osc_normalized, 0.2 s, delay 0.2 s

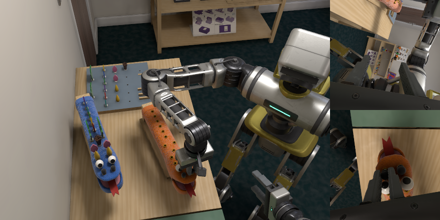R 403 -135 166, -1 0 -100, 88 -48 0, 14. L 328 57 202, -44 -84 -31, -15 -27 95, 56. Base. Camera 887 134 1107, -51 -41 -76, -63 78 1

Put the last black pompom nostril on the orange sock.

[0.004, 0.001, -0.006, 0.000, 0.000, 0.000, 1.00, 0.000, 0.000, 0.000, 0.000, 0.000, 0.000, -0.02, 0.000, 0.000, 0.000]
